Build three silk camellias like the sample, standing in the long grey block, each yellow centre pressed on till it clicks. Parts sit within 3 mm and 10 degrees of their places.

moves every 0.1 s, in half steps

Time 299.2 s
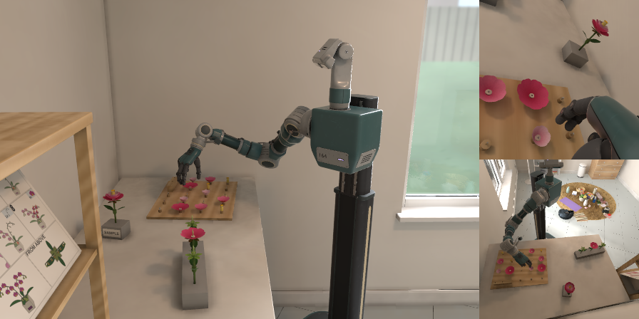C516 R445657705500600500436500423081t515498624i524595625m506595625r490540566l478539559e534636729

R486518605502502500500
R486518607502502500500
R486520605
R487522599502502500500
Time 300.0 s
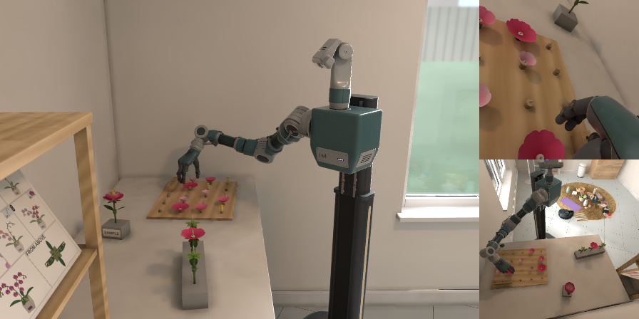C516 R441667737501600500435500424081t515498624i524595625m506595625r490540566l479539559e530630731

hold
hold
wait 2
R500498496
R498498496
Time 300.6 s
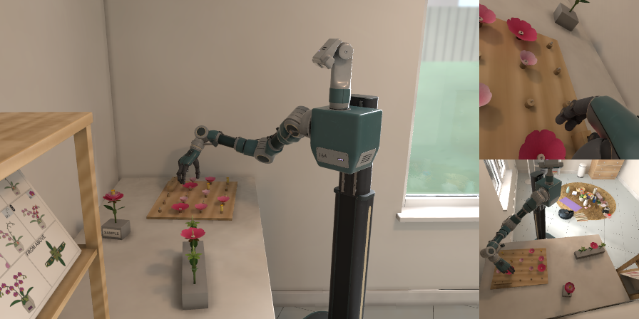C516 R441668736500600500435501424081t515498624i524595625m506595625r490540566l479539559e530630731

hold
R500498498
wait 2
R502514496500502502500
R504530496
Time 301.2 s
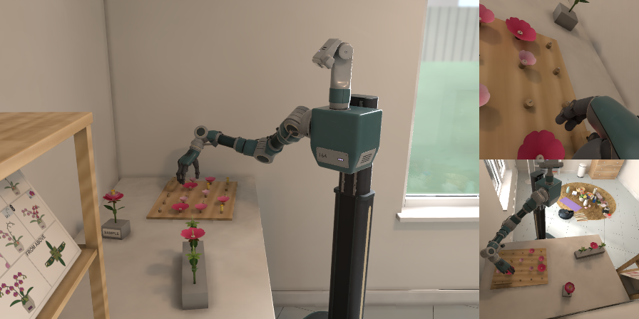C516 R441669736500600500434500424081t515498624i524595625m506595625r490540566l478539559e530631731

R506534499
R504526498
hold
R500502498
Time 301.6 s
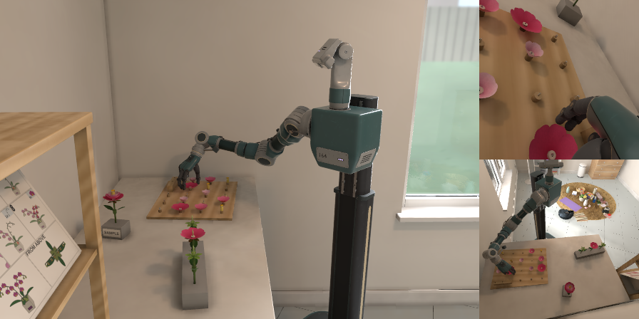C516 R442674736500600500434500425081t515498624i524595625m506595625r490540566l478539559e531633730

hold
hold
Rt500503500i500497500m500497500
Rt500509500i500494500m500491500
Rt500506500i500494500m500495500
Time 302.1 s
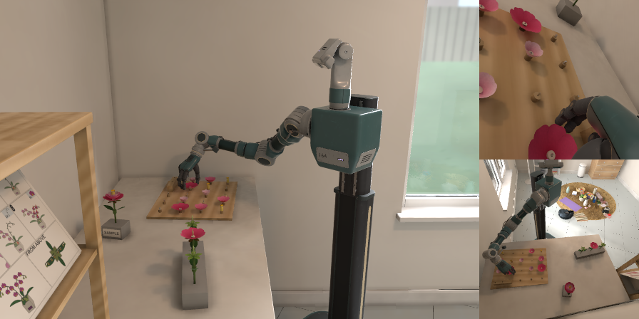C516 R441674736500600500434500425071t515504624i524591625m506590625r490540566l478539559e531633730

Rt500505500i500494500m500495500
Rt500501500i500499500m501500500
Rt500506500i500498500m500497500
Rt500510500i500496500m500496500r500500497l501500497
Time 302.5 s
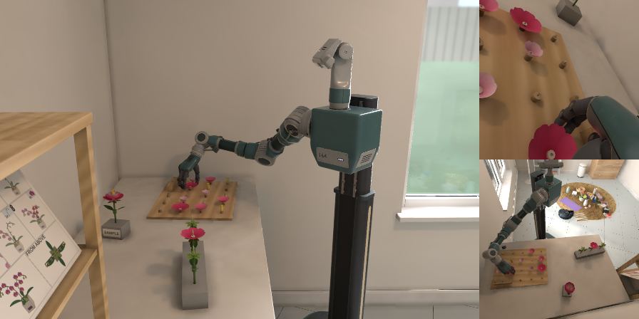C516 R441674736500600500434500425068t515505624i524589625m506588625r490540566l479539559e531633730

hold
Rt501510500i499494500m500495499r500500497
Rr500500497l501500498
Rl501500498
